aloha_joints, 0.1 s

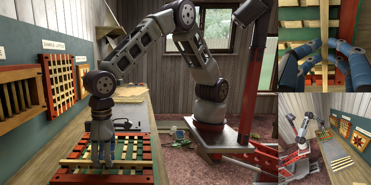R joints -37 38 92 1 50 -53, 769 364 918, -2 0 -100, 1 100 0, 8, tips 19 -11 146, 18 13 146, -18 12 146, -18 -12 146. Torso joints 395. Camera 657 808 1245, 1 -97 -23, -100 -1 0
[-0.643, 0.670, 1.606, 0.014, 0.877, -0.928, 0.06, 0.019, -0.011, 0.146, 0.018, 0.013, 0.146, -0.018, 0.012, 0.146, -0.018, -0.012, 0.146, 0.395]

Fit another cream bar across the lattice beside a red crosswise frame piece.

[-0.643, 0.683, 1.611, 0.014, 0.860, -0.929, 0.00, 0.019, 0.005, 0.139, 0.018, -0.012, 0.133, -0.018, -0.011, 0.134, -0.018, 0.011, 0.135, 0.395]
